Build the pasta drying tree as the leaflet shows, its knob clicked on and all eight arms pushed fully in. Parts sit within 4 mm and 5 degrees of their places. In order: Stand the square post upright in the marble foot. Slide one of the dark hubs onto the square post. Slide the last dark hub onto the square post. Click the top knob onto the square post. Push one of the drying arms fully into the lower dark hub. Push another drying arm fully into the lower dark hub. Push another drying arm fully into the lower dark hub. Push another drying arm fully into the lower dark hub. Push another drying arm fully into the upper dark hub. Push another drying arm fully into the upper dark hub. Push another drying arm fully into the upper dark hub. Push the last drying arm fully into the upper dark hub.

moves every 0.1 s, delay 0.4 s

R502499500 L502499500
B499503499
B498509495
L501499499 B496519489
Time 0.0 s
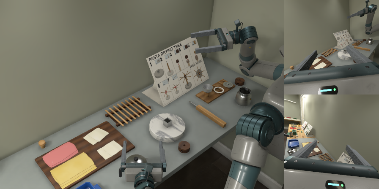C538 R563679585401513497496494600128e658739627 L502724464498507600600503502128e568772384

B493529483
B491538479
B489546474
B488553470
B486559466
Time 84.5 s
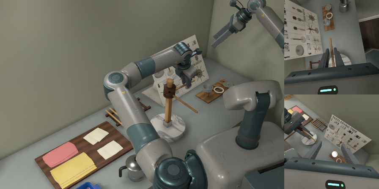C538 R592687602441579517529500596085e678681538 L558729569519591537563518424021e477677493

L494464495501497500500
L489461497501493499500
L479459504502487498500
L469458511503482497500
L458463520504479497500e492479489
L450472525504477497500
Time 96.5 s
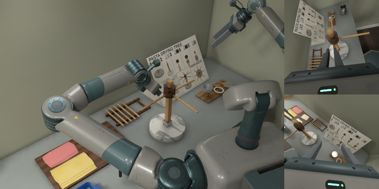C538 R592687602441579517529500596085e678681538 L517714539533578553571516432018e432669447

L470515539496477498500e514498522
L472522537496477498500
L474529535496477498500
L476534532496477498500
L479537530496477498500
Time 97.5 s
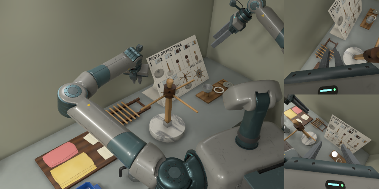C538 R592687602441579517529500596085e678681538 L495724568505584554599504486018e441668461

L487547520496477498500
L488548519496477498500
L489548519496477498500
L489549518496477498500
L490549516496478498500
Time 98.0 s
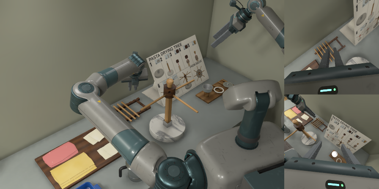C538 R592687602441579517529500596085e678681538 L488743578490588547598500520018e449674473

L491547514497479498500
L493539511498483499500
L495528508499488499500
L497515504499493500500
hold
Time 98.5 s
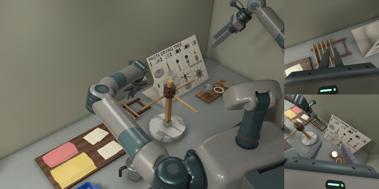C538 R592687603441579517529500596085e678681538 L483766587479591534584499554018e463689487

hold
hold
hold
hold
hold
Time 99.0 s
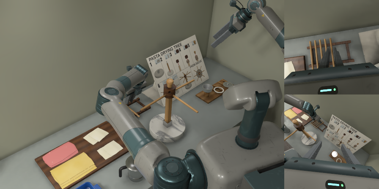C538 R592687603441579517529500596085e678681538 L482774590475592530578500563018e469694491

L496508503
L492517506501501500500
L491525507
L493525505
L497523502
L499519500
L500512499
hold
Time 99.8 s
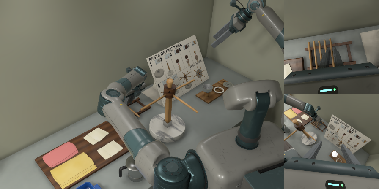C538 R592687602441579517529500596085e678681538 L480779592476592530578500563018e470697492

L499501498
hold
L499499498500500500482
hold
hold
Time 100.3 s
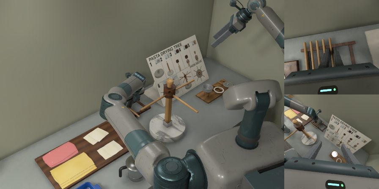C538 R592687602441579517529500596085e678681538 L480786593476592531578500562018e472702493

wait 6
L500498498
hold
hold
hold
L499487498
L500474498
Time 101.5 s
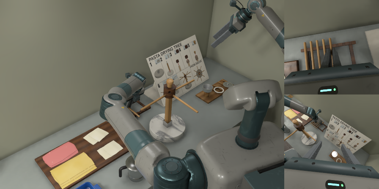C538 R592687603441579517529500596085e678681538 L480787593476592531578500562009e472702492

Re496500502 L505457496502500498500e494474497
L513447492502499497500
L521440488503499496500
L528440485503499495500
L533442483503500495500
L535443482503499495500
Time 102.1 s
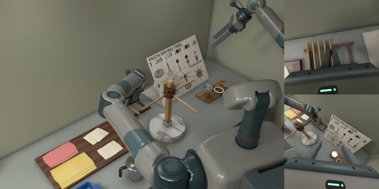C538 R592687603441579517529501596085e678681538 L480780592476592531578499562009e470698492

L537443481503499495500
L537444481503499495500
L536446481503500496500
L533449483503500496500
L527457486502500497500
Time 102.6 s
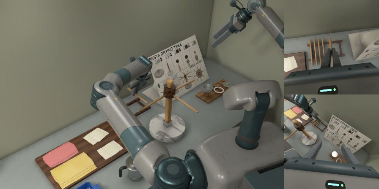C538 R592687602441579517529501596085e678681538 L491755587481591536577491563009e465682487

L519468489501500497500
L511482493501500498500e504488499
Le503493500
L501497498
hold
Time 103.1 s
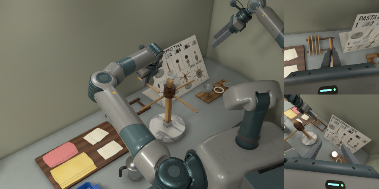C538 R592687602441579517529501596085e678681538 L507731580486590540576483563009e465669484

hold
hold
hold
L502499494500498500500
L504499490500497501500
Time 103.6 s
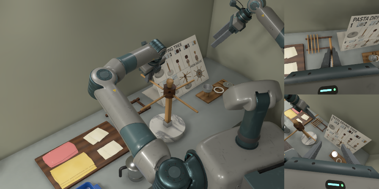C538 R592687603441579517529500596085e678681538 L509728579488590541576482563009e465666483

L507498488
L508498488
L509498488
L510498487500501500500
L510497488501502501500
L509497490
L505499494500501500500
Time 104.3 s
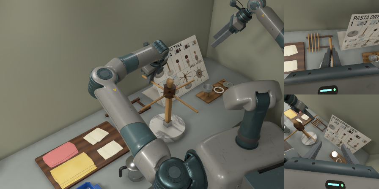C538 R592687602441579517529500596085e678681538 L511728576486590541574483565009e465665483

L501501498
L498502501498500498500
L497502502498500498500
hold
hold
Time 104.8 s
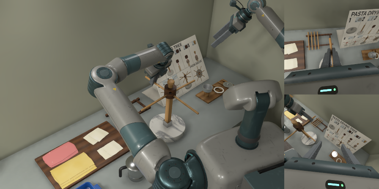C538 R592687602441579517529500596085e678681538 L515728572485590542576483563009e465664483

hold
hold
hold
L499499499500500500512
hold
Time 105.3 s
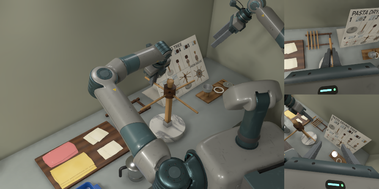C538 R592687602441579517529500596085e678681538 L514729573487591540575483564009e465665483

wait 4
L500488496
L500477494500500500497
L497470493
L492474493
L479486495501500501500
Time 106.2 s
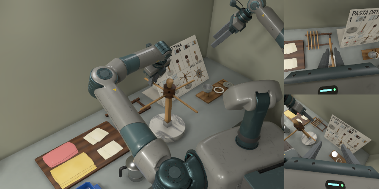C538 R592687603441579517529500596085e678681538 L514729573487591540575483564021e465665483

L467501497501500502500
L456519500501500503500
L451533503501500505500
L451545506501499506500
L455551509502499508500
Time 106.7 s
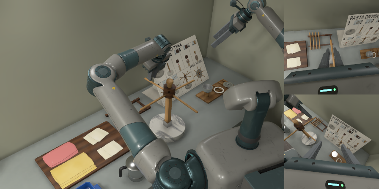C538 R592687602441579517529500596085e678681538 L512720571487591540575483563018e464661480

L461555512503499508500
L465557513503500509500e498531508
L469559515503500510500e503532511
L473560516503500510500e508532514
L478560517503499510500
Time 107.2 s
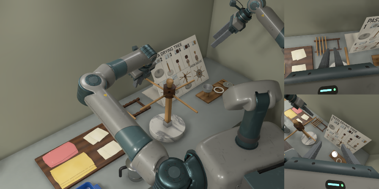C538 R592687602441579517529500596085e678681538 L493734573480589541576487564018e455669477

L482556517503499509500
L488546515502500507500
L492534511502500505500
L496518506
hold
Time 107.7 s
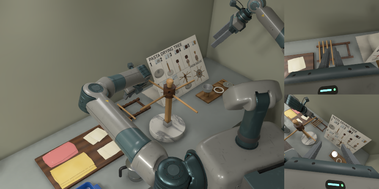C538 R592687602441579517529500596085e678681538 L479762581467583544577497564018e457685482

L499500499501500501500
hold
hold
hold
L500499499
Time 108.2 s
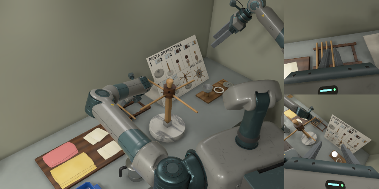C538 R592687603441579517529500596085e678681538 L476773585462580546577500564018e460691485

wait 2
L496508504
L493517508500501499500
L492525509
L494525506
L497523502
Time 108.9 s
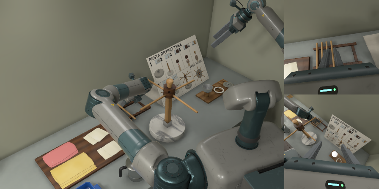C538 R592687602441579517529500596085e678681538 L476773585461580546577500564018e460691485

L499520499
L500512499
L500506498
hold
hold
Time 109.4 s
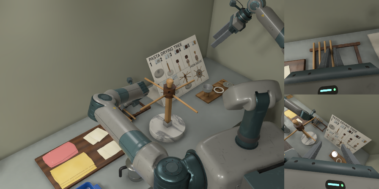C538 R592687603441579517529500596085e678681538 L474783588462581546577500564018e461698486

hold
L499499499500500500482
hold
hold
hold
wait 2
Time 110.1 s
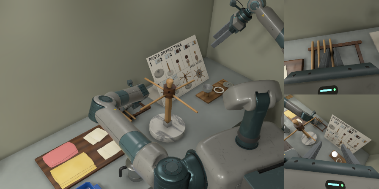C538 R592687602441579517529500596085e678681538 L474786588462580546577500563018e462700486

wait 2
L500486498e501491501
L499473496501499500500e498484500
L498455489501496499500e493472495
L498446481502492499500e490469492
L499439474502490499500e489463489
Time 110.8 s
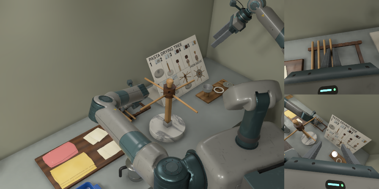C538 R592687603441579517529500596085e678681538 L474786588462581546577500563009e462700487

L501436470502489499500
L504436468501489499500
L508437467501489498500
L512438467501490499500
L516439466501491499500e501463491
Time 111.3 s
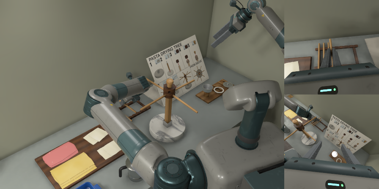C538 R592687602441579517529500596085e678681538 L474766582459579545572497570009e457685482

L522441465501492499500e506462493
L526442465501492499500
L532446465500492499500
L536448465500492499500
L541453466500492499500
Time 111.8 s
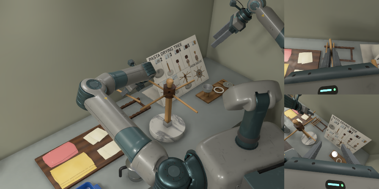C538 R592687602441579517529501596085e678681538 L478743570455579541562494578009e454673477

L545456466501493499500
L550461467501493499500e533467508
L554465468501493499500e542458506
L558470470501492499500e552451505
L561475472501491499500e559453504
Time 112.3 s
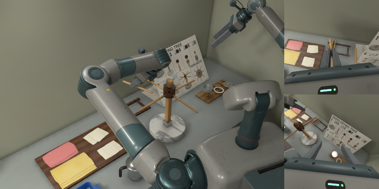C538 R592687602441579517529501596085e678681538 L493718555452579537552492585009e461655475

L564482476501491499500e562463508
L565489479501490499500e567468507
L566497484502490498500e569479511
L567505489502489498500e571488514
L565515496502488498500e574496515
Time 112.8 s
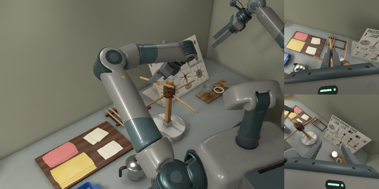C538 R592687602441579517529501596085e678681538 L514705543449579534543489589009e477639477

L559525505502488498500e572506518
L548534514503487498500
L535539521503487498500
L521536522503489498500
L511528519503492498500
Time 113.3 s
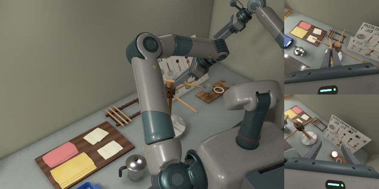C538 R592687602441579517529500596085e678681538 L543705537445579527528487595009e506629481

L504515511
L501506504502498499500
hold
hold
hold
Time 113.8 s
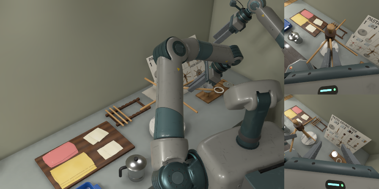C538 R592687603441579517529501596085e678681538 L558720546442579519510483598009e528640490

hold
hold
hold
L494500499499500500500
L488500499
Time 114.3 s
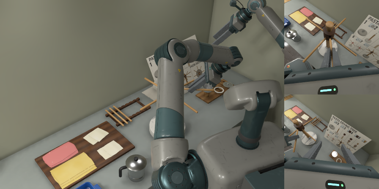C538 R592687602441579517529500596085e678681538 L558721547443580520509482598009e528641490

L484500500
L483499500
L484499500
L483498500500500499500
L484498500
L486498500500500498500
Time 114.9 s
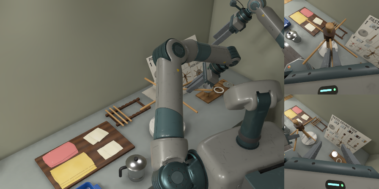C538 R592687603441579517529501596085e678681538 L555722547443580519509483598009e525641490

L493499499500500500500
L500500498500500501500
L504501498500500503500
L505501498
L504500498
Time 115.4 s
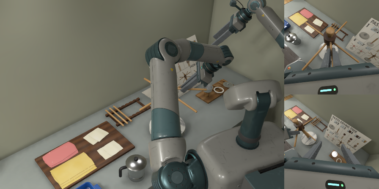C538 R592687602441579517529500596085e678681538 L549721548444580519509483598009e519640490

hold
L500499498501500500500
hold
hold
hold
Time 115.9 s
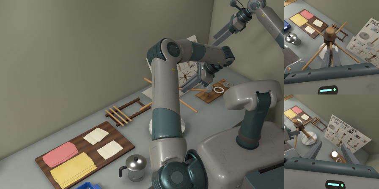C538 R592687603441579517529501596085e678681538 L550722548442579519509483598009e521640490

L499499498500501500500
L499499497500503499500
L499498496500504499500
L499498496500504498500
L499499497500501499500
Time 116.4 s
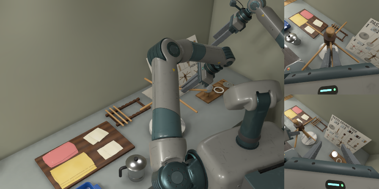C538 R592687602441579517529500596085e678681538 L550722548442579519509483598009e522640490

L499499500500498500500
L500500501500496502500
L500500501500496502500
L500500500
hold
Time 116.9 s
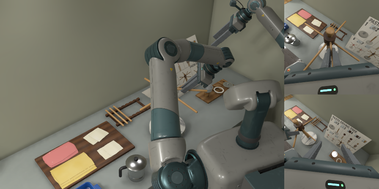C538 R592687602441579517529500596085e678681538 L550722547444580521512483598009e520639489

hold
hold
hold
L499499498500500500512
hold
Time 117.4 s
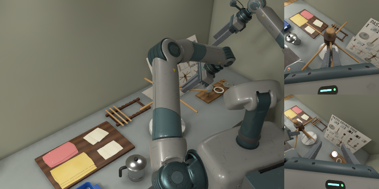C538 R592687603441579517529501596085e678681538 L550722548441579519509483598009e522640490

L499499498
hold
hold
L500499499
hold
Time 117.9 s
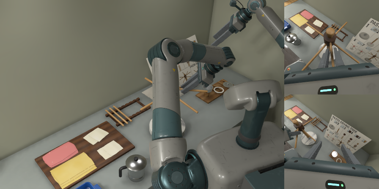C538 R592687603441579517529500596085e678681538 L550722548441579519509483598021e522640490

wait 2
L502488497
L504477497500500500497
L502464497500502500500
L497459498499504500500
L484456501499506500500
L472458504498507499500
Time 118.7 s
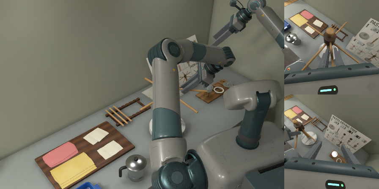C538 R592687603441579517529501596085e678681538 L550721548441579519509483598021e522640490

L458467509498508499500
L450479511497510500500
L444495514497511500500
L441508515497511500500
L440520516497511500500
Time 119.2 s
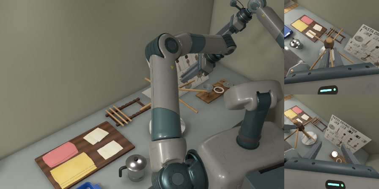C538 R592687602441579517529500596085e678681538 L547705548443579521515484598018e518632485

L441527516497511500500
L445534515497511500500
L448538515498511500500
L451542514498512500500
L452544514498512500500e462528499
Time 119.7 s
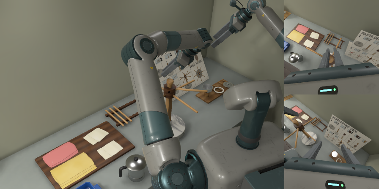C538 R592687603441579517529500596085e678681538 L524703554447581526530489595018e497632481

L455546514497512499500e465530499
L456548514497512499500e467532499
L458550513497512499500
L460551513497512500500
L461553512497512500500
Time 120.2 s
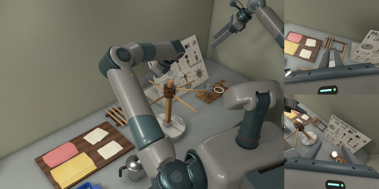C538 R592687603441579517529500596085e678681538 L502720562452582531545493589018e478643480

L463553512498512500500
L465555512498512500500e479538500
L466555512498512500500e482539501
L469554511497512499500e486538502
L471552510497511499500e488537502
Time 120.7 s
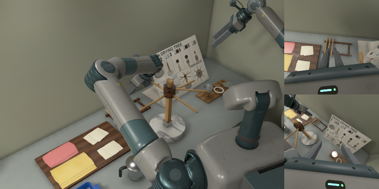C538 R592687602441579517529500596085e678681538 L484741568458584535560497580018e464657479

L477542508498509500500
L484531505499507500500
L491517502
hold
hold
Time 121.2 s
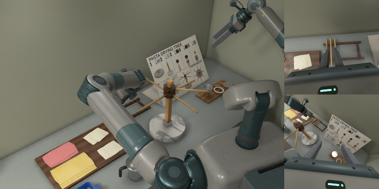C538 R592687603441579517529500596085e678681538 L470765574465586537573500568018e457672479

hold
hold
hold
hold
L497508504501501500500
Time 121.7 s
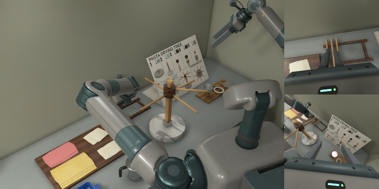C538 R592687602441579517529500596085e679681538 L466774575467586538577501564018e455678479

L495517509
L494525510
L495525508
L497523503
L499519500
L500513499
hold
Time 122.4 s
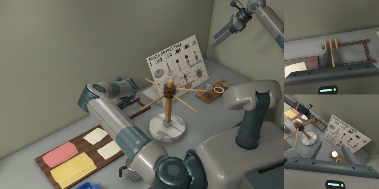C538 R592687603441579517529500596085e679681538 L464780578468586539578500563018e456682481

hold
hold
L500499498500500500482
hold
hold
